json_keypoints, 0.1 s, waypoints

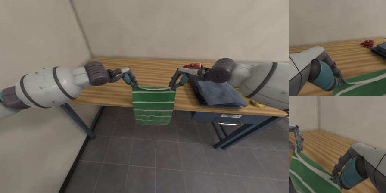R 728 -128 944, -1 46 -89, 93 34 16, 0, tips 21 47 153, 32 64 155, 5 59 154. L 725 113 941, 13 -53 -84, -99 0 -15, 0, tips 20 -47 154, 30 -64 155, 5 -59 154. Base. Head 5 45. Camera 235 7 1327, 70 6 -71, 9 -100 0
{"right": {"points": [729.1, -182.7, 1051.1, 718.4, -131.2, 942.9, 736.9, -124.4, 946.1], "thumb": [20.8, 47.1, 153.2], "index": [32.1, 63.6, 154.8], "middle": [5.1, 58.9, 153.7]}, "left": {"points": [709.6, 176.1, 1041.2, 715.5, 112.6, 939.1, 735.3, 112.7, 942.2], "thumb": [20.0, -47.2, 154.2], "index": [30.3, -63.8, 155.3], "middle": [5.1, -58.6, 153.6]}, "base": [0.0, 0.0, 0.000], "head": [0.087, 0.785]}

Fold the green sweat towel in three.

{"right": {"points": [743.0, -183.0, 1037.5, 735.1, -128.3, 930.5, 754.1, -121.4, 934.6], "thumb": [24.9, 77.7, 140.2], "index": [28.5, 44.0, 145.3], "middle": [6.5, 51.0, 149.1]}, "left": {"points": [723.3, 182.6, 1026.7, 732.8, 116.2, 926.7, 752.5, 116.2, 930.5], "thumb": [25.2, -80.9, 140.4], "index": [28.4, -42.0, 146.2], "middle": [6.7, -51.1, 149.6]}, "base": [0.9, -0.3, 0.000]}
